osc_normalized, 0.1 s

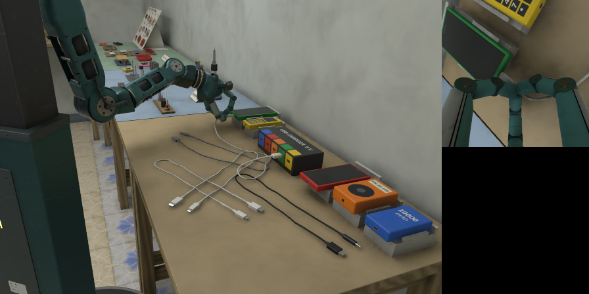R 488 -282 885, 29 -42 -86, -53 68 -51, 0, tips 0 -6 133, 8 5 136, -8 5 136. Base. Camera -638 -589 1296, 88 25 -41, 28 -96 2

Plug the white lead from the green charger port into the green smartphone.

[0.000, 0.000, 0.000, 0.000, 0.000, 0.000, 0.76, 0.000, 0.000, 0.000, 0.000, 0.000, 0.000, 0.000, 0.000, 0.000, 0.000, 0.000, 0.000]
